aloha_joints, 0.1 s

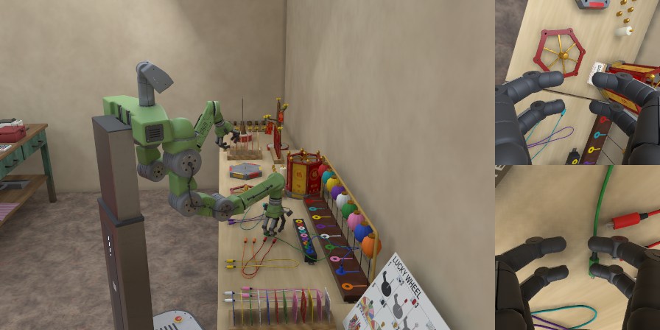R joints -6 1 52 50 130 133 -68, 534 -153 13, -4 -1 -100, -91 -41 4, 21, tips 19 -19 131, 18 19 130, -18 22 134, -18 -19 130. L joints 17 4 74 62 126 140 -75, 597 357 298, 49 16 -86, 87 -11 48, 28, tips 18 22 131, 18 -22 131, -18 -22 131, -18 22 131. Torso joints 644. Base. Camera -512 -1654 1019, 48 80 -34, 86 -52 0
[0.297, 0.078, 1.289, 1.075, 2.196, 2.440, -1.310, 0.22, 0.018, 0.022, 0.131, 0.018, -0.022, 0.131, -0.018, -0.022, 0.131, -0.018, 0.022, 0.131, -0.099, 0.019, 0.905, 0.878, 2.276, 2.330, -1.188, 0.17, 0.019, -0.019, 0.131, 0.018, 0.019, 0.130, -0.018, 0.022, 0.134, -0.018, -0.019, 0.130, 0.644, 0.000, 0.000, 0.000]

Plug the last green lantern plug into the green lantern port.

[0.298, 0.075, 1.293, 1.076, 2.194, 2.444, -1.313, 0.23, 0.018, 0.022, 0.131, 0.018, -0.022, 0.131, -0.018, -0.022, 0.131, -0.018, 0.022, 0.131, -0.087, -0.108, 1.028, 0.933, 2.208, 2.418, -1.263, 0.17, 0.019, -0.019, 0.131, 0.018, 0.019, 0.131, -0.018, 0.029, 0.138, -0.018, -0.019, 0.130, 0.644, 0.000, 0.000, 0.000]
